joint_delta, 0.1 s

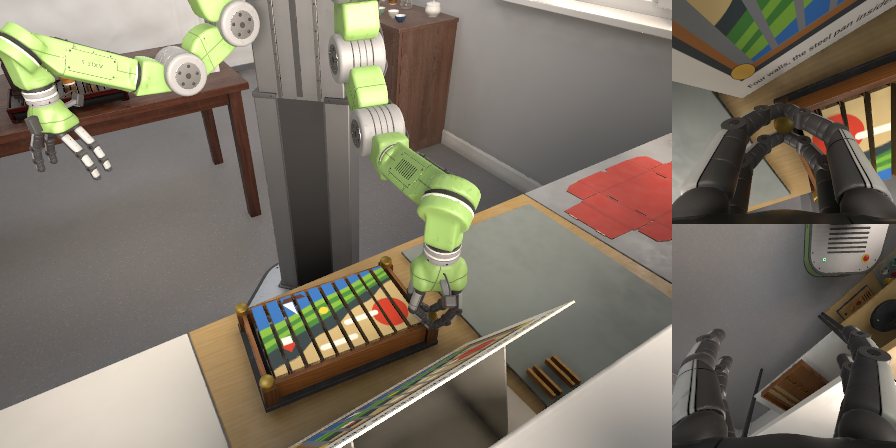R joints 35 -41 90 68 107 162 -18, 349 -386 235, 0 0 -100, 0 100 0, 126, tips 18 -74 147, 18 74 147, -18 74 147, -18 -74 147. L joints 32 -5 43 62 136 126 -151, 441 424 79, 0 0 -100, 27 -96 0, 0, tips 19 5 146, 18 -5 146, -18 -5 146, -18 6 146. Torso joints 740. Base. Camera 1009 426 721, -75 -24 -61, -28 96 -3

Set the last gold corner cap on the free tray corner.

L500502493500506491505500t500483491i500525485m500524485r500476486 B500500500
